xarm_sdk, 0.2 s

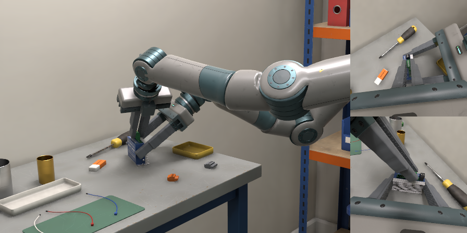R 811 -196 874, 78 26 -57, 31 -95 0, 80. L 807 -199 919, 19 -57 -80, -95 -31 0, 12. Camera 732 1305 1371, -2 -96 -26, -100 3 -3
right.set_servo_cartesian([811.0, -196.2, 874.5, -179.6, -55.1, 17.9])
right.set_gripper_position(531)
left.set_servo_cartesian([806.9, -199.4, 919.5, -179.7, -37.2, -71.9])
left.set_gripper_position(77)

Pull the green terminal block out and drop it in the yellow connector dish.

right.set_servo_cartesian([811.4, -196.6, 866.8, -179.6, -55.0, 17.9])
right.set_gripper_position(462)
left.set_servo_cartesian([807.3, -199.8, 932.7, -179.8, -37.3, -71.8])
left.set_gripper_position(0)
